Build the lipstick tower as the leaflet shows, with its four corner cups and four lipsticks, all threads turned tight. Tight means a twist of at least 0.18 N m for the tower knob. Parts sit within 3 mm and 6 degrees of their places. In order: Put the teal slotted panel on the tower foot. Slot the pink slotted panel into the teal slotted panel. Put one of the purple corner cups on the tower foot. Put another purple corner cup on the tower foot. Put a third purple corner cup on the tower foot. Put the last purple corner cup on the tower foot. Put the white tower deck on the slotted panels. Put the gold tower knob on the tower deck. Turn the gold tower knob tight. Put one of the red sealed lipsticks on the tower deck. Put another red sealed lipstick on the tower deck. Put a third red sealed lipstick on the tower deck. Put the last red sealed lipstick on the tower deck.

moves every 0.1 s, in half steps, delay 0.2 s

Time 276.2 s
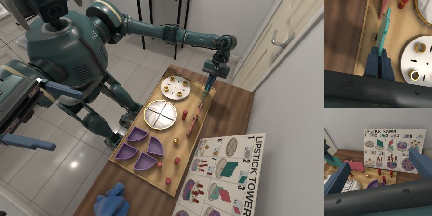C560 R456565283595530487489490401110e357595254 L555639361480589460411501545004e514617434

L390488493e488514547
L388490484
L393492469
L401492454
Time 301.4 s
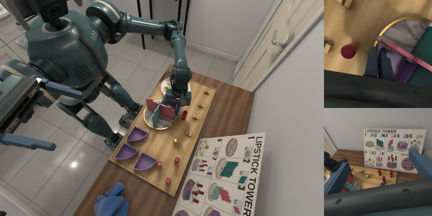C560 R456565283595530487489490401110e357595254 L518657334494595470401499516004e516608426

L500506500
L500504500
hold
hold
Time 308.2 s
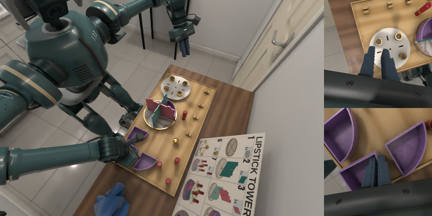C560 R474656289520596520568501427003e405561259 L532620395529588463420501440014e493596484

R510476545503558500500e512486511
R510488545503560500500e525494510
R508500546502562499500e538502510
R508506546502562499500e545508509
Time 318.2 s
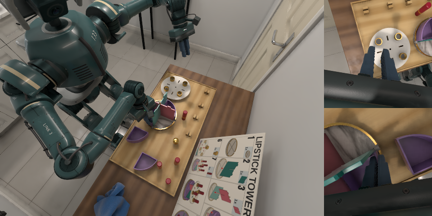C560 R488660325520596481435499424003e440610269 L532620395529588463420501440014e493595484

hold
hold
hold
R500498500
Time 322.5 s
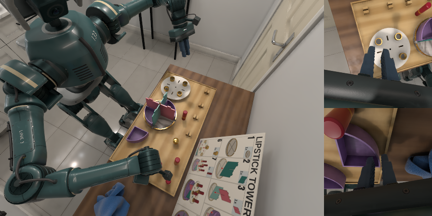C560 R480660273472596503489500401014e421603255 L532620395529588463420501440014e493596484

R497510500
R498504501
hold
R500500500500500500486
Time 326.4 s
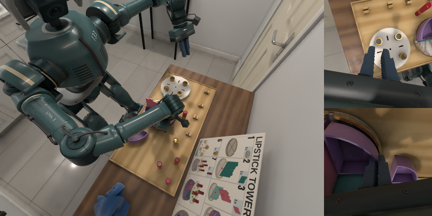C560 R497658321471595505488502401004e450597277 L532620395529588463420501440014e493595484

R502508499
R500506500
hold
hold
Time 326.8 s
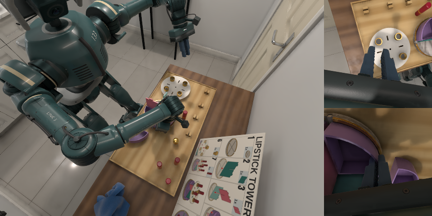C560 R497660321471595505488502401004e450598277 L532620395529588463420501440014e493595484

R500502500498502501510
hold
R500500500500500500500
hold
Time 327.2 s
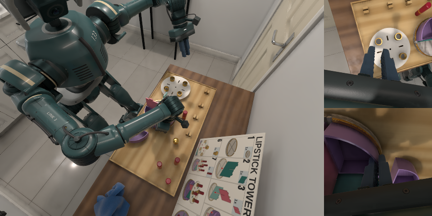C560 R497660321471595505487501401010e450598277 L532620395529588463420501440014e493595484

R500492500
R501480502
R503466500
R504456499
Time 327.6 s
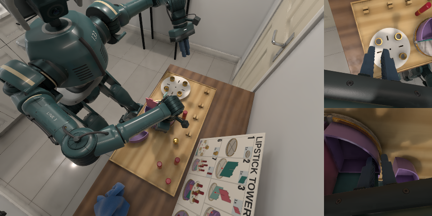C560 R497659321471595505487501401014e450597277 L532620395529588463420501440014e493595484

R504458499
R504468499
R503482500
R500494500
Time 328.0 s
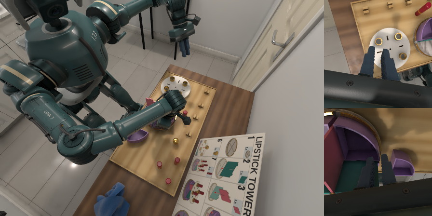C560 R498650321471596505487501401014e450593278 L532620395529588463420501440014e493595484

R500498500
hold
hold
R498494483500498494500 L491502484500510500500
R497488463499496490500 L478504466502522499500
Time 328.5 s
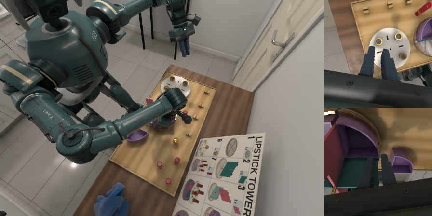C560 R498649321471596505487501401014e450592278 L532620395529588463420501440014e493595484

R493480437500496484500 L464506444504538499500
R488474420499494477500 L454508426506550498500
R485468407498492473500 L446510414506558498500e546496444
R481466405499492472500 L444510411505560496500
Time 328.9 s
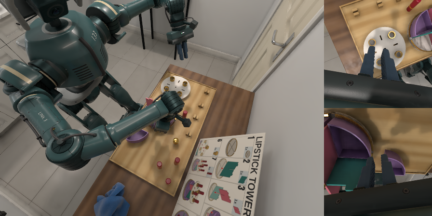C560 R497646313477597504489502401014e445590272 L527621389523589460411502454014e496595481

R475466408499492472500 L445510413505560496500
R468464409499492472500 L444512411506560498500
R460462412499492472500 L442510413506560498500
R453462416499492472500e386500461 L442510413505562496500
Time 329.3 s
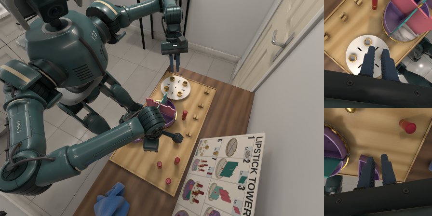C560 R493639293498600503496503400014e426588258 L515623370507590458400506497014e507595466

R446462423499492472500e381502471 L443510414505562496500
R440462428498492470500e377510480 L445510416506560498500
R434464433498492473500e375516490 L445512416506560498500
R432466440499492474500 L445512416505560496500
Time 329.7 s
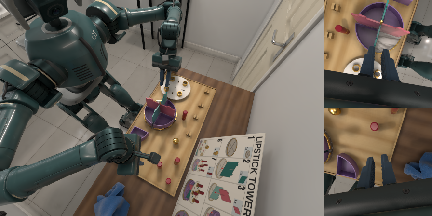C560 R484631275520598503503503400014e401588249 L503625351490592463410507542014e515596444

R438470451499494477500 L444512418505560496500
R447474461498496480500 L446512417505560496500
R462482472499496487500 L447516419505560496500
R476488481501498492500 L447522421505560496500
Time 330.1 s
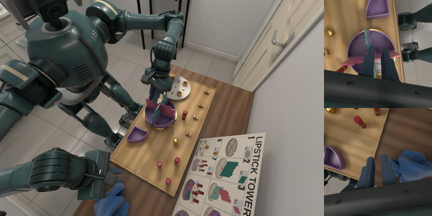C560 R470624262539592504509501400014e375592249 L491628333478594476438506579014e516596419

R488494489 L447530421503558497500
L450540424503556497500
L455554433503550497500
L458566443503542497500
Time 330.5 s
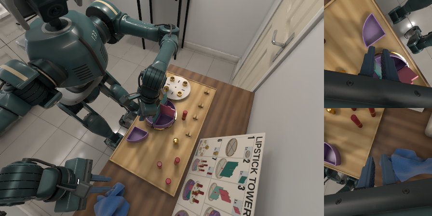C560 R464621257546589505511500401014e366594251 L477634313472596494484502599014e505597387

L469568461502530496500
L480566477500518497500
L489550491
L495534497
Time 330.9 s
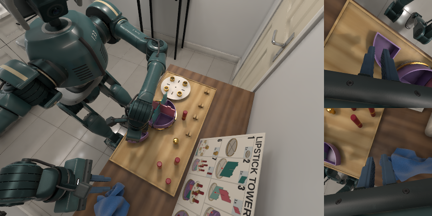C560 R464621257546589505510500401014e366594251 L470645303473596504511499599014e496601376

L497518500
hold
hold
hold
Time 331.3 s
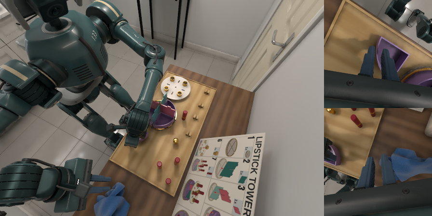C560 R464621257546589505510500401014e366594251 L468654302473596505514499599014e495605374

L497510500500502500500
L494524500
L490534501
L490536501
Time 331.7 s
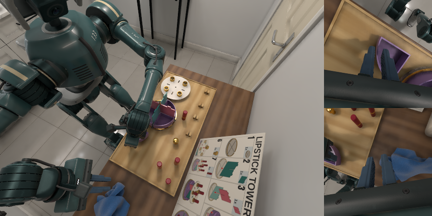C560 R464621257546589505510500401014e366594251 L467655302473596505515499599014e495605374

L491530502
L493522501
L497512500
L500504500
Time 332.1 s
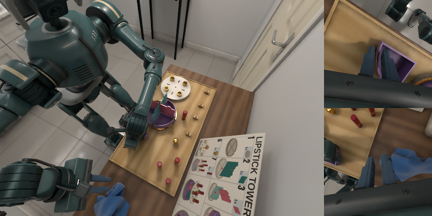C560 R464621257546589505510500401014e366594251 L465662302473596505515499599014e494609374

hold
L500500500500500500486
hold
hold
hold
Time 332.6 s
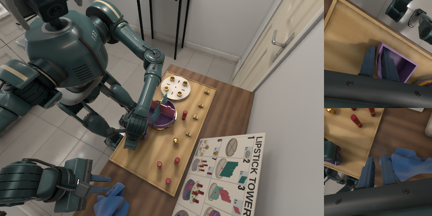C560 R464621257546589505510500401014e366594251 L465663302473596505515499599011e494610374

hold
hold
L500480500
L500458506500496500500
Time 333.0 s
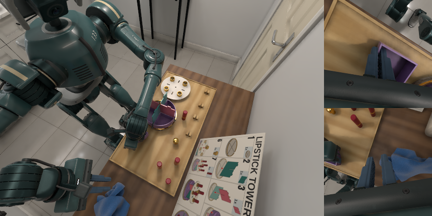C560 R464621257546589505510500401014e366594251 L465663302473596505515499599003e494610374

L496440522500478500500
L490430540500460500500
L486436554498448501500
L486450563500440503500
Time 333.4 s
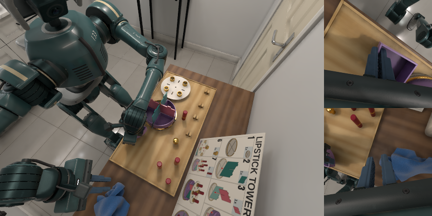C560 R464621257546589505510500401014e366594251 L465653305473596501504500600003e497606377

L484456567503436503500
L487458567501436502500
L489460566501436502500
L491462566501436502500
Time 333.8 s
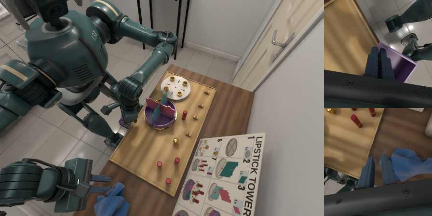C560 R464621257546589505510500401014e366594251 L462642319475596488460501591003e508601392

L500466567501436502500
L510474563501436502500
L523484560501436502500e514472565
L533492559501436502500
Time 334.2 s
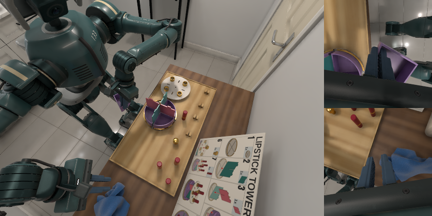C560 R464621257546589505510500401014e366594251 L461635334484596476422502562003e514595406

L543498558501436502500
L549502559501436502500
L550504557500436500500
L552504556500436500500
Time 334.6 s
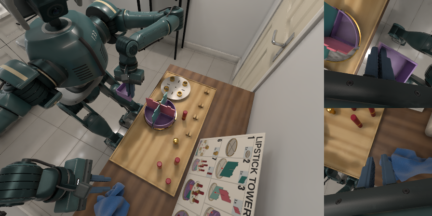C560 R464621257546589505510500401014e366594251 L469633346496595471402501518003e516591421

L559502549500436500500
L564500543501436502500
L563502538501436502500
L560506538502436499500
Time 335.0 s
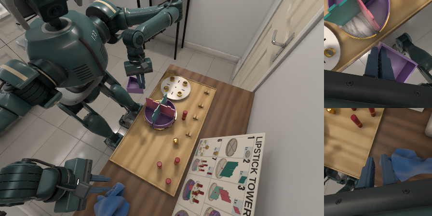C560 R464621257546589505510500401014e366594251 L481634358510595471405501470003e516590436

L552516535502436499500e495498528
L542526530500436500500e496500517
L530538522500436500500
L519548513501436502500
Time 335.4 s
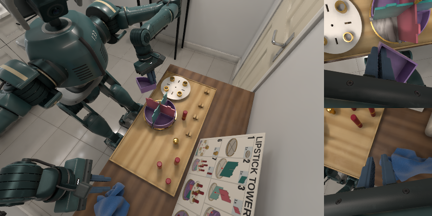C560 R464621257546589505510500401014e366594251 L493636365522595478430500429003e515590445

L520554493501440502500
L526554475500448500500
L525548465500462500500
L521542463499476498500
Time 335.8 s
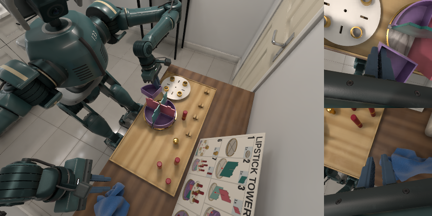C560 R464621257546589505510500401014e366594251 L499646366529595490469499405003e516594441

L515534468499488498500
L510524475498494501500
L504510486
hold
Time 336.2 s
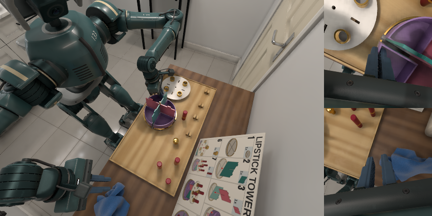C560 R464621257546589505510500401014e366594251 L503655358531595494485499401003e517599432

L500500500
hold
hold
L500502497500502497500
L500506494500504497500
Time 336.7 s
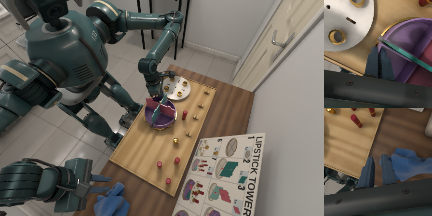C560 R464621257546589505510500401014e366594251 L503656357530595494486498401003e517600430

L502510496
L502512499500502500500
L500510500
L500510500
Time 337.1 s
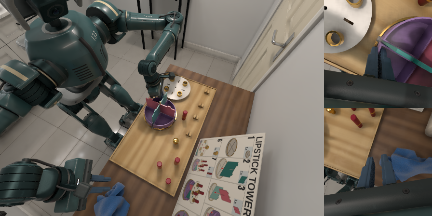C560 R464621257546589505510500401014e366594251 L504657357531595494484499401003e517601430

hold
hold
L500500500
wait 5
L500500500500500500510
hold
hold
hold
hold
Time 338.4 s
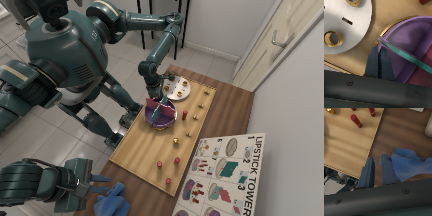C560 R464621257546589505510500401014e366594251 L504659357531595493483499401003e517602430

hold
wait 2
L497494500
L497482500
L497468500
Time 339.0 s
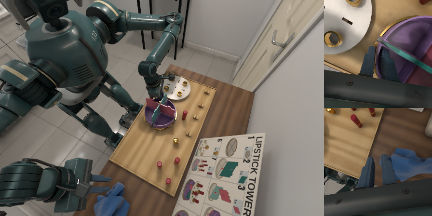C560 R464621257546589505510500401014e366594251 L504659357531595493483499401013e517602430

L496458501
L496458501
L497466500
L497478500
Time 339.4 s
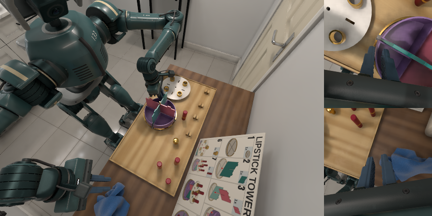C560 R464621257546589505510500401014e366594251 L503653357531595493483499401013e517599430

hold
hold
hold
hold
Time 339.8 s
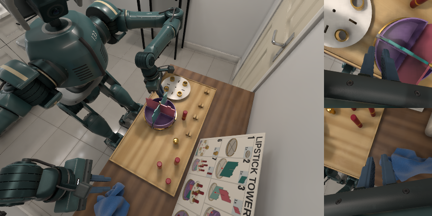C560 R464621257546589505510500401014e366594251 L502648357531595493483499401013e517596429

hold
L502502499
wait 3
L502500514500504500537
L505500533500510500500
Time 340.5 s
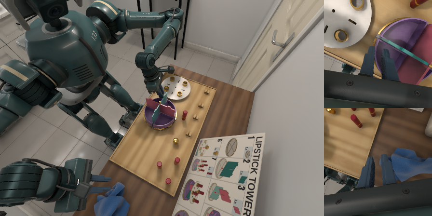C560 R464621257546589505510500401014e366594251 L502648357531595493483499401013e517596429

L511500555499518498500
L517500571499524496500
L527500580499528496500
L537500582500530497500
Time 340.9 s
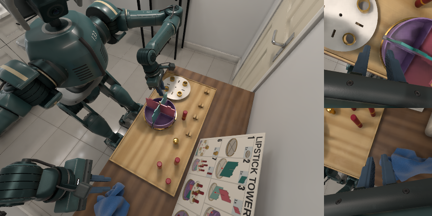C560 R464621257546589505510500401014e366594251 L504648363531595491476499403034e516596438

L550500578500534497500
L561500566499534496500e444498603
L572502546499530496500e454496572
L578504528500528497500
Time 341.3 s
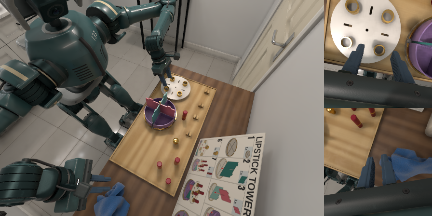C560 R464621257546589505510500401014e366594251 L512648381531594484454499411050e508597464

L570510516500522497500
L555516508500516497500
L535520504500510497500
L520518498
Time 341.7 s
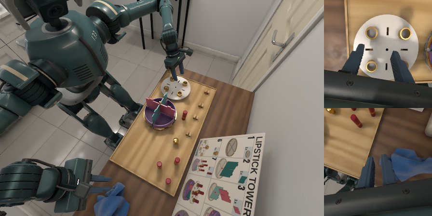C560 R464621257546589505510500401014e366594251 L527649388528593477437500422050e501597475

L507512499500502500500
L502504499
hold
hold
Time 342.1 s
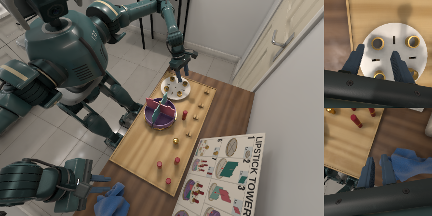C560 R464621257546589505510500401014e366594251 L532653388528593476433501426050e501599475

hold
hold
L500498500
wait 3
L503512497
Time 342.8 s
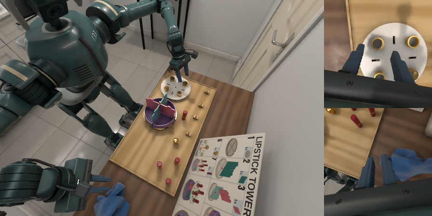C560 R464621257546589505510500401014e366594251 L532652388528593476433501426050e501599475

L506524495
L509534492
L511536491
L509530492
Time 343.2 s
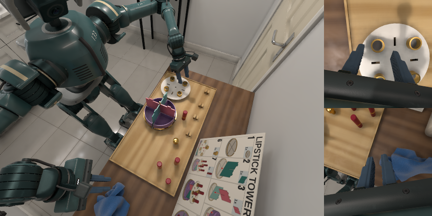C560 R464621257546589505510500401014e366594251 L533656387528593476433501426050e502599474

L506520495
L503510497
L502504499
hold
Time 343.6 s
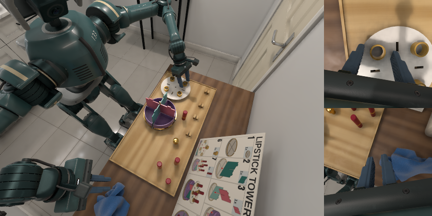C560 R464621257546589505510500401014e366594251 L535661385528593476433501426050e503602472

L500500500500498500460
L498500501500498500460
L498500501500500500460
L500500500500500500460
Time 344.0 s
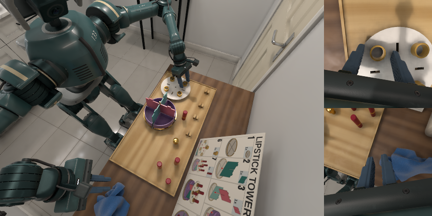C560 R464621257546589505510500401014e366594251 L535662385528593476434501425045e503602472

hold
hold
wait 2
L500482500
L500458500
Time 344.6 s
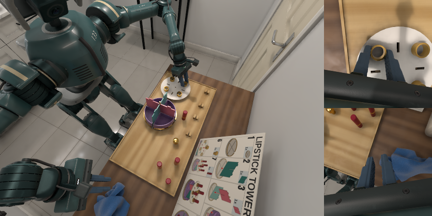C560 R464621257546589505510500401014e366594251 L535662385528593476434501425027e503602472

L500430494
Re498500501 L501410492e503466495
L503398482e509460486
L503398470e518462469
